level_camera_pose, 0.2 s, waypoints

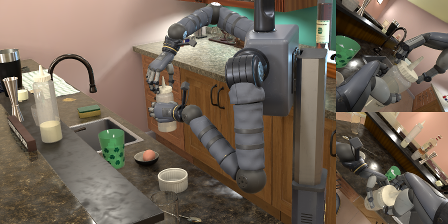R -54 509 1724, -1 100 1, -73 0 -68, 58, tips 13 8 124, 22 81 126, 4 80 127, -12 70 122, -28 72 109. L -56 579 1731, 2 19 98, 100 1 -2, 53, tips 15 -9 124, 20 -76 125, 4 -78 125, -13 -83 122, -27 -87 110. Camera 1748, -2 33 94, 100 7 0
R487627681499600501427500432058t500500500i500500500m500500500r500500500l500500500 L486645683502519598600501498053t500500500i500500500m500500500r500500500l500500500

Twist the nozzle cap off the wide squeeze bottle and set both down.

R487627681500600500426500432065t501496500i500505500m500505499r500507500l500509500 L486645683502519598600500498038t505462493i500518497m500511497r500505500l500499500
